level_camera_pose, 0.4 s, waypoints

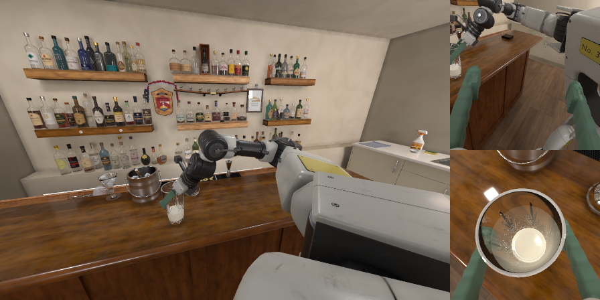R -218 397 536, -57 75 35, 52 0 85, 86. L -330 199 0, 78 15 61, 61 2 -79, 124. Camera 519, 0 33 94, 100 0 0
R446599384443575535552500585086 L417550250578515561561502421124

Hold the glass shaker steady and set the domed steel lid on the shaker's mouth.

R446599384443575535552500585124
